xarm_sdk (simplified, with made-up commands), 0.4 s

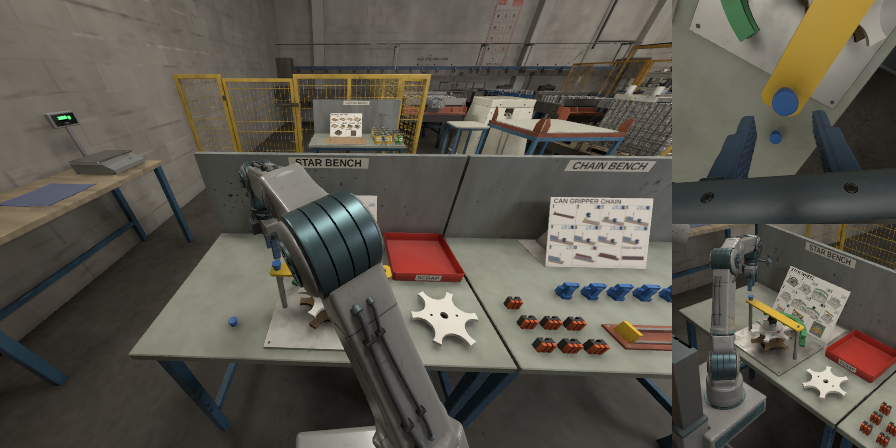R 524 293 264, 0 0 -100, -87 -49 0, 46. Base. Camera 12 144 689, 83 -6 -56, -7 -100 0
arm.set_servo_cartesian([524.4, 293.0, 264.2, -179.8, 0.0, -60.7])
arm.set_gripper_position(359)
base.move(0.0, 0.0, 0.0)

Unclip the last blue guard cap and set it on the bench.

arm.set_servo_cartesian([523.7, 292.7, 256.9, -179.8, 0.0, -60.8])
base.move(0.2, 0.0, 0.0)
